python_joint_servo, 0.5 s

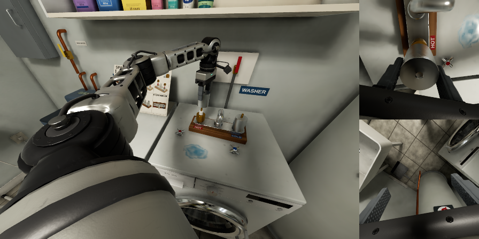R joints -12 133 39 93 -45 104 -151, 358 -310 420, 0 0 -100, 0 100 0, 110. L joints 96 59 -85 68 -91 101 -63, 501 444 204, 0 0 -100, -95 -30 0, 57. Torso joints 437. Base. Head 55 38. Camera 90 70 473, 46 64 -61, 82 -58 0
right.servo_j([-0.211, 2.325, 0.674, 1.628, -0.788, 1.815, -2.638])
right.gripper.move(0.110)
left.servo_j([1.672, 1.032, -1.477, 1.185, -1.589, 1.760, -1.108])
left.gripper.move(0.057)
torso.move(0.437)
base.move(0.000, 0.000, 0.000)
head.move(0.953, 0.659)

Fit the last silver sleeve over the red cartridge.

right.servo_j([-0.211, 2.324, 0.674, 1.629, -0.788, 1.816, -2.638])
left.servo_j([1.546, 1.057, -1.494, 1.222, -1.600, 1.620, -1.099])
left.gripper.move(0.047)
